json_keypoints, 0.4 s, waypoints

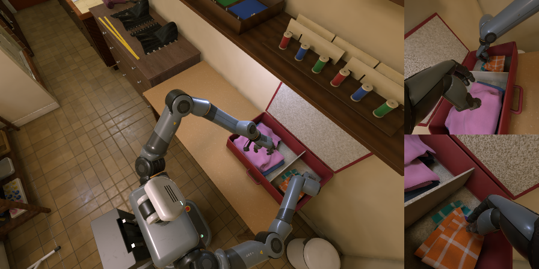R 780 -172 68, -7 -1 -100, 97 24 -7, 0, tips 15 38 125, 24 50 125, 6 49 125, -14 43 57. L 630 59 241, 6 -9 -99, -79 61 -10, 44, tips 17 -16 124, 26 -77 125, 6 -77 124, -13 -41 67. Base. Camera 132 -132 1218, 24 40 -88, 86 -51 0
{"right": {"points": [788.7, -170.9, 188.1, 770.5, -174.9, 69.1, 789.8, -170.0, 67.7], "thumb": [15.0, 37.8, 124.8], "index": [23.7, 49.6, 124.6], "middle": [5.6, 48.8, 124.9], "ring": [-13.6, 43.1, 56.5]}, "left": {"points": [622.4, 69.5, 360.1, 604.6, 78.8, 237.6, 655.0, 39.8, 244.0], "thumb": [16.9, -16.2, 123.7], "index": [26.2, -76.6, 124.6], "middle": [5.6, -76.8, 124.2], "ring": [-13.1, -40.5, 66.7]}, "base": [0.0, 0.0, 0.000]}

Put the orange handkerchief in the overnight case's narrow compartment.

{"right": {"points": [790.1, -169.4, 175.6, 763.4, -176.1, 58.4, 782.5, -171.2, 55.4], "thumb": [18.7, 59.5, 116.9], "index": [22.6, 39.2, 120.2], "middle": [5.6, 39.9, 120.5], "ring": [-13.6, 43.1, 56.6]}, "left": {"points": [623.7, 69.4, 360.3, 604.2, 78.6, 238.0, 655.0, 39.7, 243.9], "thumb": [17.0, -16.3, 123.7], "index": [26.4, -77.7, 125.5], "ring": [-13.2, -40.5, 66.8]}, "base": [0.0, 0.0, 0.001]}
